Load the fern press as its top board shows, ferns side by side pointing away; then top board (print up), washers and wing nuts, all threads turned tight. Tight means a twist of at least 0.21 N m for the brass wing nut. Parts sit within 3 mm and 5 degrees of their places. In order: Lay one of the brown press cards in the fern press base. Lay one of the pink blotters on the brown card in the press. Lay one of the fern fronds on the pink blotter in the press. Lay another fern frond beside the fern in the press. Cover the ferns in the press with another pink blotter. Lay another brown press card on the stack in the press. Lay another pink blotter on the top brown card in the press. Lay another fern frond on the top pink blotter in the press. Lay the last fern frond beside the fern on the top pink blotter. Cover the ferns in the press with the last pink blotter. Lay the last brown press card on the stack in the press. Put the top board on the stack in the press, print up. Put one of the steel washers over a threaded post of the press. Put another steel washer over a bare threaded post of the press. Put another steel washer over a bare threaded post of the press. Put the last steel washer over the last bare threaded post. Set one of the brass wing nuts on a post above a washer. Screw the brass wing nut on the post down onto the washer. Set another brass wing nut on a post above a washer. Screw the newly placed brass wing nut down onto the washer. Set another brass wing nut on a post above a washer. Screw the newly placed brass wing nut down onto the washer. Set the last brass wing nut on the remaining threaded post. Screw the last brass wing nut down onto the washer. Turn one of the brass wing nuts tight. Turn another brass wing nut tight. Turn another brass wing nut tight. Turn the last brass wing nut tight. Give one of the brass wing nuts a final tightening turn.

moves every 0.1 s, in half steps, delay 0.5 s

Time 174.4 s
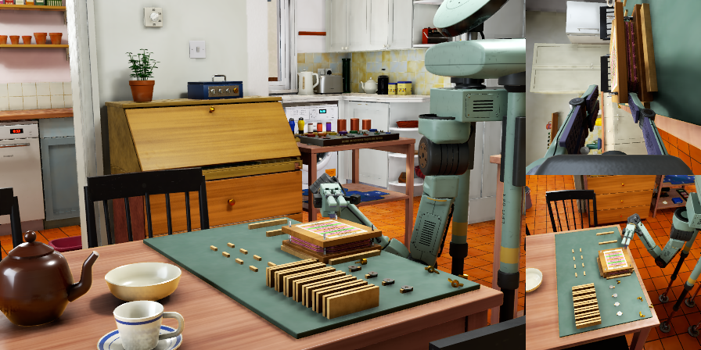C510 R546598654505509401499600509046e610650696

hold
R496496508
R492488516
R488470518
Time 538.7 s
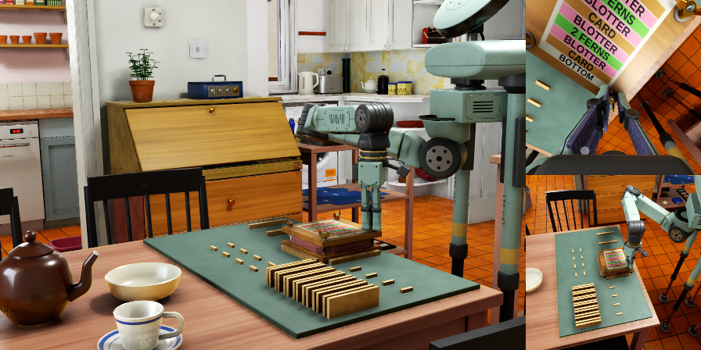C510 R564594618500600500539500592011e536543703

R500500500500484500500
hold
hold
hold
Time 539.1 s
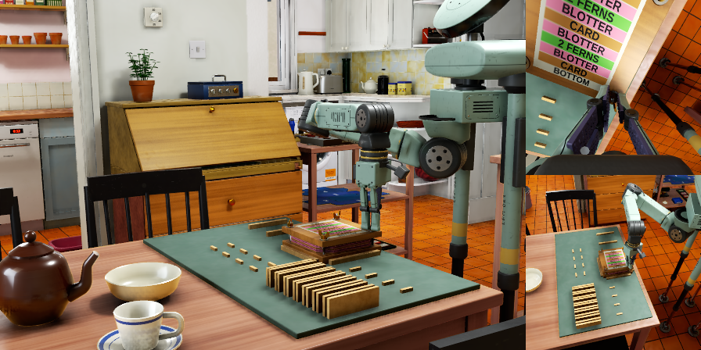C510 R564594618500600500559500581011e538539704

hold
R500500500500526500500
R500500500500552500500
R500500500500568500500
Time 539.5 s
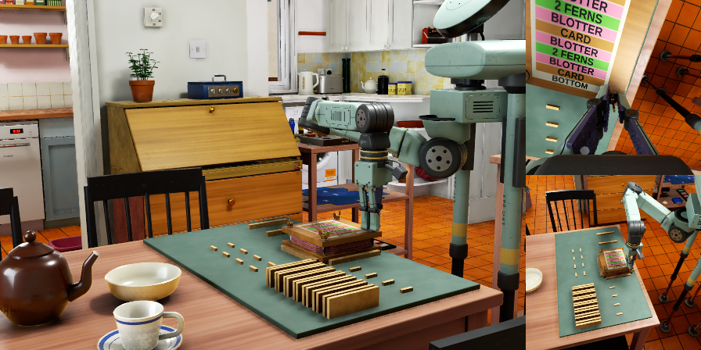C510 R564594618500600500568500573011e538538704

R500500500498568501500
R500500500500492500500
hold
hold
